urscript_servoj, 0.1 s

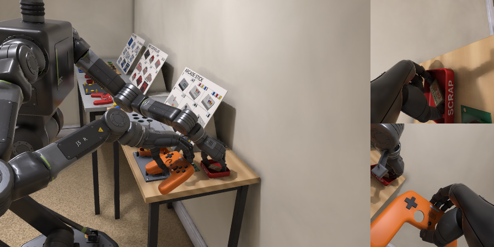R joints 13 63 -30 135 13 -53 44, 436 -235 165, 44 -1 -90, 85 32 42, 52, tips 15 14 124, 21 81 125, 4 81 126, -12 82 122, -28 77 109. L joints 49 0 -56 62 4 -60 10, 609 -13 19, 27 37 -89, -80 59 0, 32, tips 15 -15 124, 16 -80 126, 7 -44 70, -10 -41 62, -21 -39 56. Torso joints 302. Base. Camera 364 -981 612, 11 91 -39, 99 -9 7
servoj([0.2346, 1.0914, -0.5209, 2.3517, 0.2308, -0.9184, 0.7710]) # right
rq_move(117) # right
set_thumb([0.015, 0.014, 0.124]) # right
set_index([0.021, 0.081, 0.125]) # right
set_middle([0.004, 0.081, 0.126]) # right
set_ring([-0.012, 0.082, 0.122]) # right
set_little([-0.028, 0.077, 0.109]) # right
servoj([0.8487, -0.0036, -0.9812, 1.0810, 0.0766, -1.0508, 0.1756]) # left
rq_move(170) # left
set_thumb([0.015, -0.015, 0.124]) # left
set_index([0.016, -0.080, 0.126]) # left
set_middle([0.007, -0.044, 0.070]) # left
set_ring([-0.010, -0.041, 0.062]) # left
set_little([-0.021, -0.039, 0.056]) # left
set_torso([0.302])
set_base([0.000, 0.000, 0.0000])

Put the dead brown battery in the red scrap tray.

servoj([0.2349, 1.0900, -0.5218, 2.3519, 0.2298, -0.9197, 0.7704]) # right
rq_move(157) # right
set_thumb([0.016, 0.047, 0.116]) # right
set_index([0.021, 0.061, 0.122]) # right
set_middle([0.004, 0.072, 0.124]) # right
set_ring([-0.012, 0.076, 0.121]) # right
servoj([0.8594, 0.0402, -0.9740, 1.1898, 0.1142, -1.1260, 0.1645]) # left
rq_move(161) # left
set_thumb([0.015, -0.012, 0.124]) # left
set_index([0.016, -0.082, 0.126]) # left
set_middle([0.007, -0.044, 0.069]) # left
set_ring([-0.010, -0.041, 0.061]) # left
set_little([-0.021, -0.039, 0.055]) # left
set_base([0.000, 0.000, 0.0001])
